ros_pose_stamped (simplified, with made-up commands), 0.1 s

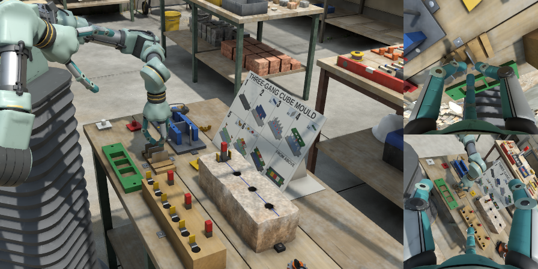R 359 -69 466, 19 79 -58, 97 -23 2, 142, tips 0 -82 147, 71 41 147, -71 41 147. L 437 192 97, 1 0 -100, 65 -76 0, 19, tips 0 18 146, 15 -9 147, -15 -9 146. Base. Camera 882 -1011 831, -21 85 -49, 97 24 0
right_pose: {position: {x: 0.3585, y: -0.0690, z: 0.4663}, orientation: {x: -0.693, y: -0.555, z: -0.365, w: 0.280}}
right_gripper: {position: 0.1421}
right_thumb: {thumb_x: 0.0000, thumb_y: -0.0818, thumb_z: 0.1467}
right_index: {index_x: 0.0707, index_y: 0.0408, index_z: 0.1467}
right_middle: {middle_x: -0.0707, middle_y: 0.0408, middle_z: 0.1467}
left_pose: {position: {x: 0.4367, y: 0.1917, z: 0.0968}, orientation: {x: 0.938, y: 0.347, z: 0.003, w: 0.001}}
left_gripper: {position: 0.0192}
left_thumb: {thumb_x: 0.0000, thumb_y: 0.0177, thumb_z: 0.1464}
left_index: {index_x: 0.0150, index_y: -0.0089, index_z: 0.1466}
left_middle: {middle_x: -0.0150, middle_y: -0.0093, middle_z: 0.1464}
base: {forward: 0.0000, left: 0.0000, turn_left: 0.000}

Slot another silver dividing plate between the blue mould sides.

right_pose: {position: {x: 0.3583, y: -0.0691, z: 0.4664}, orientation: {x: -0.693, y: -0.556, z: -0.365, w: 0.280}}
left_pose: {position: {x: 0.4369, y: 0.1923, z: 0.0796}, orientation: {x: 0.937, y: 0.348, z: 0.003, w: 0.001}}
left_gripper: {position: 0.0222}
left_thumb: {thumb_x: 0.0000, thumb_y: 0.0187, thumb_z: 0.1464}
left_index: {index_x: 0.0161, index_y: -0.0094, index_z: 0.1467}
left_middle: {middle_x: -0.0169, middle_y: -0.0093, middle_z: 0.1464}
